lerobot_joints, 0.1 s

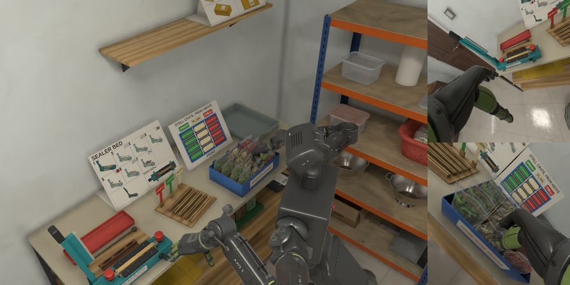R joints 100 115 -112 135 56 -51 35, 317 -427 105, 4 -2 -100, 99 -9 4, 2, tips 15 38 125, 21 55 125, 4 54 125, -10 40 66, -21 39 59. L joints 50 113 -15 131 106 -75 33, 306 359 345, 0 0 -100, -100 0 0, 96, tips 15 12 123, 21 -106 124, 4 -106 125, -13 -107 122, -28 -104 102. Torso joints 398. Base. Camera -59 1019 1361, 31 -74 -60, -93 -37 -4
{"right_j1.pos": 100.5, "right_j2.pos": 115.0, "right_j3.pos": -111.6, "right_j4.pos": 134.6, "right_j5.pos": 56.0, "right_j6.pos": -50.7, "right_j7.pos": 35.1, "right_grip.pos": 2, "right_thumb_x.pos": 14.9, "right_thumb_y.pos": 37.8, "right_thumb_z.pos": 124.6, "right_index_x.pos": 21.1, "right_index_y.pos": 54.8, "right_index_z.pos": 125.3, "right_middle_x.pos": 3.7, "right_middle_y.pos": 54.5, "right_middle_z.pos": 125.1, "right_ring_x.pos": -9.8, "right_ring_y.pos": 40.0, "right_ring_z.pos": 66.1, "right_little_x.pos": -21.2, "right_little_y.pos": 39.3, "right_little_z.pos": 59.1, "left_j1.pos": 50.1, "left_j2.pos": 112.6, "left_j3.pos": -15.1, "left_j4.pos": 130.9, "left_j5.pos": 106.5, "left_j6.pos": -75.1, "left_j7.pos": 33.2, "left_grip.pos": 100, "left_thumb_x.pos": 15.0, "left_thumb_y.pos": 12.0, "left_thumb_z.pos": 123.1, "left_index_x.pos": 21.1, "left_index_y.pos": -105.7, "left_index_z.pos": 124.2, "left_middle_x.pos": 4.0, "left_middle_y.pos": -106.2, "left_middle_z.pos": 125.3, "left_ring_x.pos": -12.6, "left_ring_y.pos": -106.9, "left_ring_z.pos": 121.5, "left_little_x.pos": -28.2, "left_little_y.pos": -104.4, "left_little_z.pos": 102.2, "t1.pos": 397.9, "forward.pos": 0.0, "left.pos": 0.0, "turn_left.pos": 0.0}

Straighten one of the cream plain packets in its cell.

{"right_j1.pos": 100.5, "right_j2.pos": 115.0, "right_j3.pos": -111.6, "right_j4.pos": 134.6, "right_j5.pos": 56.0, "right_j6.pos": -50.7, "right_j7.pos": 35.1, "right_grip.pos": 0, "right_thumb_x.pos": 15.5, "right_thumb_y.pos": 41.5, "right_thumb_z.pos": 123.2, "right_index_x.pos": 20.8, "right_index_y.pos": 51.7, "right_index_z.pos": 124.3, "right_middle_x.pos": 3.8, "right_middle_y.pos": 52.1, "right_middle_z.pos": 124.2, "right_ring_x.pos": -9.8, "right_ring_y.pos": 40.4, "right_ring_z.pos": 65.5, "right_little_x.pos": -21.4, "right_little_y.pos": 39.8, "right_little_z.pos": 58.9, "left_j1.pos": 50.1, "left_j2.pos": 112.6, "left_j3.pos": -15.0, "left_j4.pos": 130.9, "left_j5.pos": 106.5, "left_j6.pos": -75.1, "left_j7.pos": 33.2, "left_grip.pos": 100, "left_thumb_x.pos": 15.0, "left_thumb_y.pos": 12.0, "left_thumb_z.pos": 123.1, "left_index_x.pos": 21.1, "left_index_y.pos": -105.6, "left_index_z.pos": 124.2, "left_middle_x.pos": 4.0, "left_middle_y.pos": -106.2, "left_middle_z.pos": 125.3, "left_ring_x.pos": -12.6, "left_ring_y.pos": -106.9, "left_ring_z.pos": 121.5, "left_little_x.pos": -28.2, "left_little_y.pos": -104.4, "left_little_z.pos": 102.2, "t1.pos": 397.9, "forward.pos": 0.0, "left.pos": 0.1, "turn_left.pos": 0.0}
